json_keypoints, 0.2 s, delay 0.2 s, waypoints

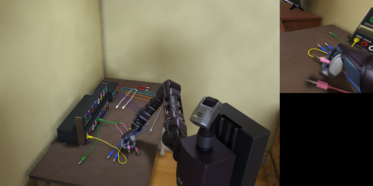R 148 -496 32, 14 42 -90, 95 -31 0, 4, tips 15 26 90, 16 49 91, 6 37 54, -8 35 48, -18 35 43. Base. Camera 624 595 1054, -39 -78 -48, -90 44 1
{"arm": {"points": [131.9, -546.6, 139.9, 137.0, -492.3, 32.3, 160.0, -499.8, 32.4], "thumb": [14.9, 26.3, 90.2], "index": [15.8, 48.5, 91.5], "middle": [5.7, 37.4, 53.6], "ring": [-8.2, 34.9, 48.4], "little": [-18.3, 34.8, 43.4]}, "base": [0.0, 0.0, 0.000]}

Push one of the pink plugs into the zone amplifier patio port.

{"arm": {"points": [131.8, -547.9, 155.8, 138.8, -494.3, 48.2, 157.9, -500.5, 48.3], "thumb": [15.4, 32.8, 87.7], "index": [16.3, 42.1, 88.0], "middle": [5.7, 37.0, 53.9], "ring": [-8.2, 36.0, 47.4], "little": [-17.7, 33.9, 44.5]}, "base": [0.0, -0.5, 0.000]}
